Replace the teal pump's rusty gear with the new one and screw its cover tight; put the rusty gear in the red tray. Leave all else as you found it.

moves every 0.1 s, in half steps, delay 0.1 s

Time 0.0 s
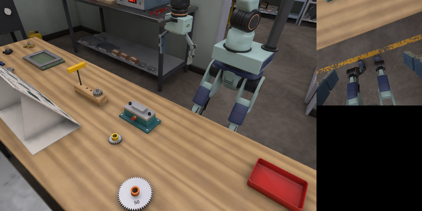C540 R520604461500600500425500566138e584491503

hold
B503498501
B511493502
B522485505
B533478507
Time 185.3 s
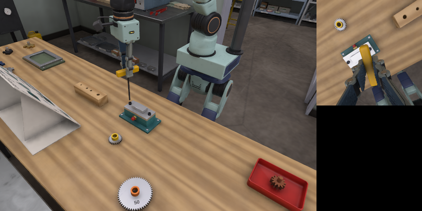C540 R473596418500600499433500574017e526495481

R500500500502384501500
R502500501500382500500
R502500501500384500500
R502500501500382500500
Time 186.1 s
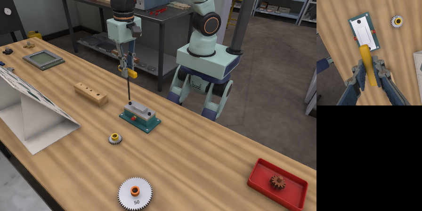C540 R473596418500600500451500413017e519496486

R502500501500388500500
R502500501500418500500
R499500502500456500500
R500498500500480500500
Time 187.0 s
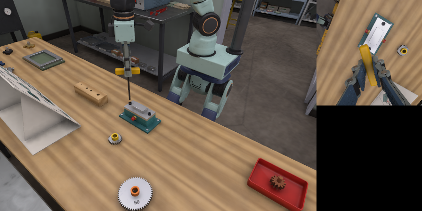C540 R473596418500600500513500401017e516497489

R500524500500504500500
R499526502
R500520500499504502500
R500510500499526502500
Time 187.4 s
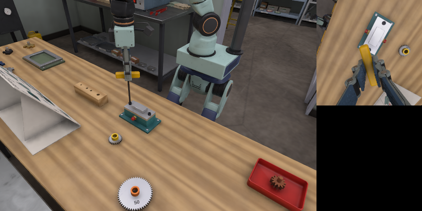C540 R473601418500600500511500401017e515498488

R501504498500556500500
R500504497498584499500
R500504497498606499500
R500504497500616500500
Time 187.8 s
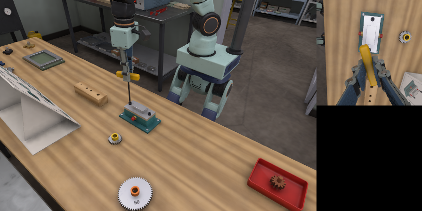C540 R473601418500600500463499407017e517497486

R500504497500618500500
R500504497498618499500
R498504499498616499500
R498504499498618499500
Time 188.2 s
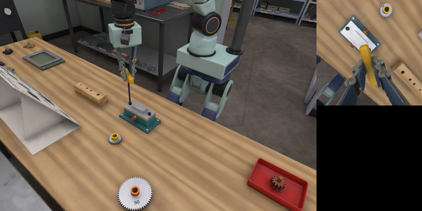C540 R473601418500600500402500480017e521496482

R498504499498620499500
R498504499499616502500
R498504499499618502500
R498504499497620500500e508498493
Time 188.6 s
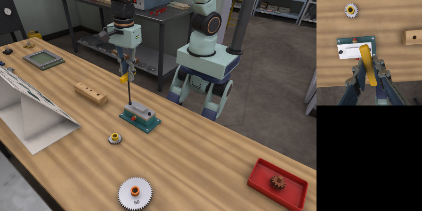C540 R473601418500600500416500554017e524496480

R498504499497618500500
R498504499498618499500
R498504499500616500500
R500504500499618502500
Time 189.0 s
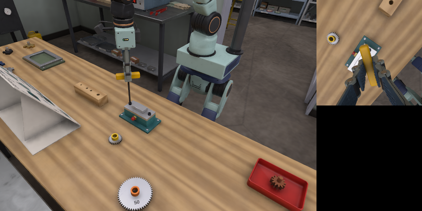C540 R472601418500600500500500600017e526496477

R499504502499616502500
R499504502497616500500
R500504500497616500500
R500504500500612500500
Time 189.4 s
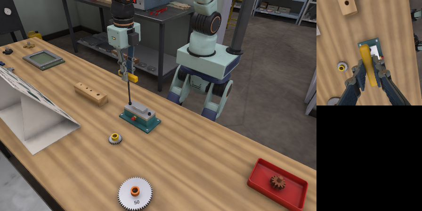C540 R473601418500600499576501565017e529495475

R500504500500606500500
R500504500500594500500
R499504502498582499500
R498504503498570499500
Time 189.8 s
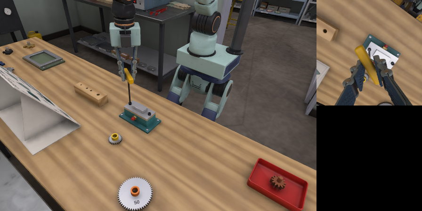C540 R473601418500600500600500505025e531495473

R499504502500560500500
R499504502500548500500
R499504502499538502500
R499504502499526502500
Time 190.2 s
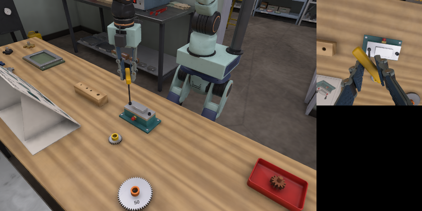C540 R473601418500600499597500476028e532496472

R499504502500516500500
hold
hold
R499504502500478500500
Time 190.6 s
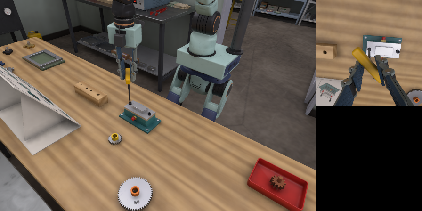C540 R473601418500600499596500470029e532495472

R499504502500446500500
R499504502502430501500
R497502500502432501500
R497492500500456500500
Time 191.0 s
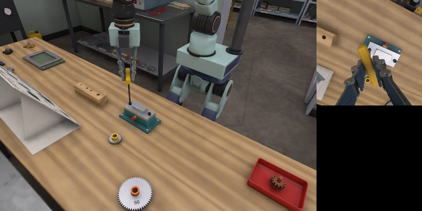C540 R473602418500600500599500517017e531495473

R497482500500478500500
R495468503499488502500
R488462509500486500500
R463464524500464500500
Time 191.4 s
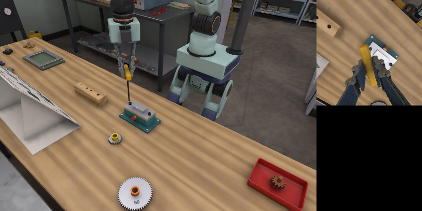C540 R471596419499600499595501531017e532494475

R436472539500436500500e469504517
R415482550500416500500e455510515
R403490559502404501500e446516514
R402496560502398501500
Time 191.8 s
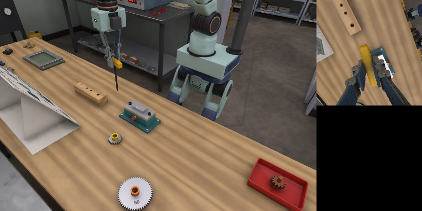C540 R457591428500600499569501573017e526495478

R398502562502396501500
R397508564502394501500
R399512561500396503500
R401516562500396503500
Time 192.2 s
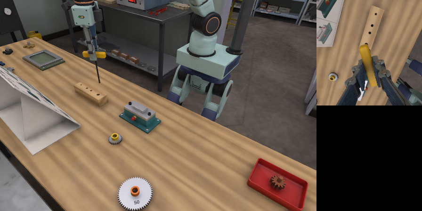C540 R434592442500600500496500600017e512501481

R405522560500400503500
R414528552500412503500
R428530543502426501500
R453530527502450501500
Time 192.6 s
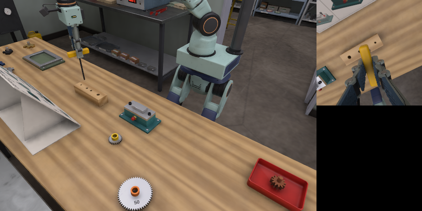C540 R415597454500600500433500574017e496511486

R476528514499474502500
R491518505499488502500
hold
hold
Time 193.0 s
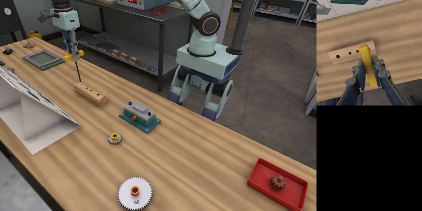C540 R409602457500600499420500560017e490517488

hold
hold
R500504497
R501508493
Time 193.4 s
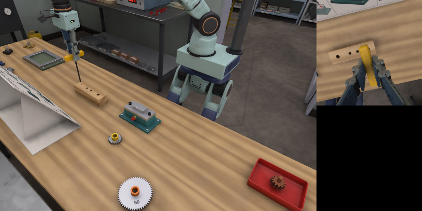C540 R410602457500600499420500560017e490517488

R501512496
R501514498
R500516500
R500516500
